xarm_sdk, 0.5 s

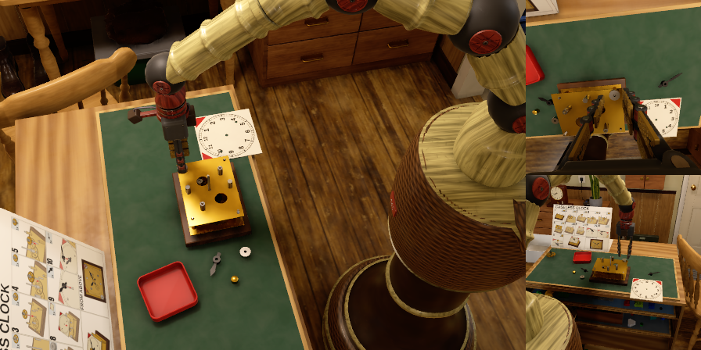R 719 -75 137, -1 1 -100, 19 -98 -1, 37. Base. Camera 557 718 1220, -3 -57 -82, -100 1 3
arm.set_servo_cartesian([718.5, -74.9, 136.7, -179.2, 0.3, 11.0])
arm.set_gripper_position(239)
base.move(0.0, 0.0, 0.0)

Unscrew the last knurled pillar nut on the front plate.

arm.set_servo_cartesian([718.5, -76.3, 129.5, -179.7, -0.1, 8.0])
base.move(0.0, -0.1, 0.0)
